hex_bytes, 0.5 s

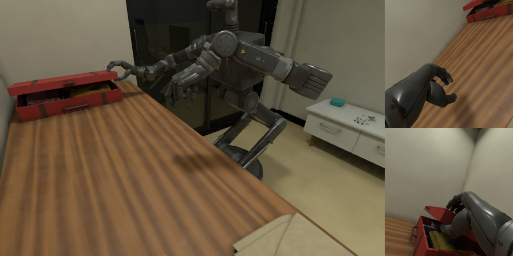R -431 323 1126, -74 36 -57, -41 -91 -4, 43, tips 15 18 125, 21 76 125, 4 76 125, -12 77 121, -27 79 110. L -34 279 635, -10 99 -2, 98 10 19, 30, tips 15 -24 125, 24 -69 125, 6 -69 125, -10 -40 66, -21 -39 59. Base. Camera 471, 0 51 86, 100 0 0

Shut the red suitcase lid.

80F70D84386B7987098F880D7F3801800800800800800800800800800800800800800800800800800800AF6800800800800800800800800800800800800800800800800800800
